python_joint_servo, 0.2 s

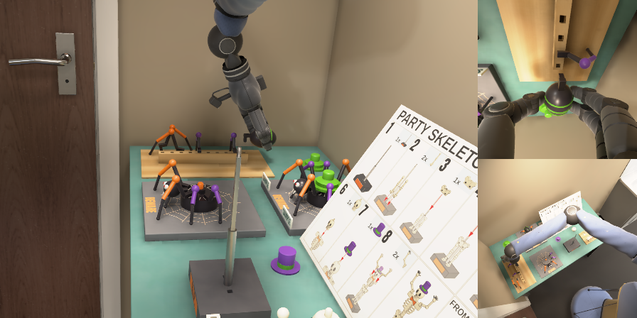R joints 79 26 -97 75 -67 -34 87, 988 -188 874, 42 -19 -89, 63 76 13, 38, tips 0 -30 176, 15 30 178, -15 30 178. Torso joints 811. Base. Camera 20 -826 1276, 75 55 -37, 61 -79 8
arm.servo_j([1.374, 0.454, -1.685, 1.313, -1.174, -0.585, 1.524])
arm.gripper.move(0.038)
arm.move_thumb(0.000, -0.030, 0.176)
arm.move_index(0.015, 0.030, 0.178)
arm.move_middle(-0.015, 0.030, 0.178)
torso.move(0.811)
base.move(0.000, 0.000, 0.000)

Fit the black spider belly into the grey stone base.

arm.servo_j([1.391, 0.462, -1.699, 1.336, -1.183, -0.577, 1.545])
arm.gripper.move(0.023)
arm.move_thumb(0.000, -0.009, 0.168)
arm.move_index(0.015, 0.013, 0.173)
arm.move_middle(-0.015, 0.013, 0.173)
